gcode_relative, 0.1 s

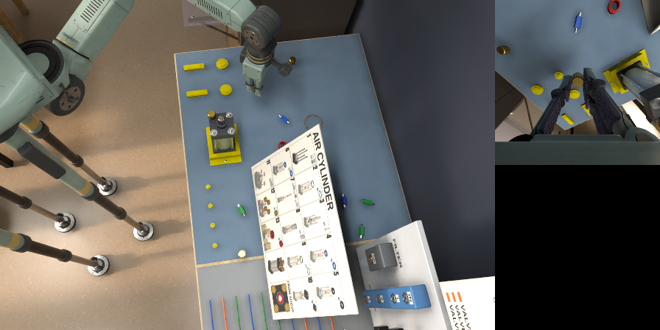R 648 -304 956, 0 -1 -100, -93 -37 0, 19. Base. Camera 224 -694 1938, 24 23 -95, 74 -68 2

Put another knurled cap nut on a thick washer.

G91 G1 X-18.2 Y-4.9 Z13.6 A-0.1 B0.1 C10.1 S10.6
